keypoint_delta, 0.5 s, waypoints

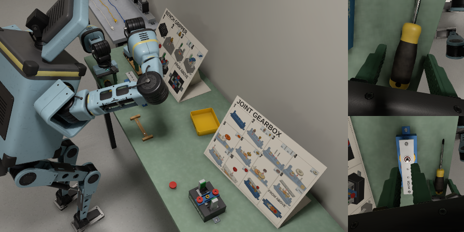R -157 963 1183, 0 100 1, -80 0 -60, 16. L -328 1150 1270, 6 99 -12, -89 0 -45, 55. Base. Camera 1184, 0 74 68, 100 0 0

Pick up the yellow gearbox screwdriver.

R500500500 L501519497 B500500500
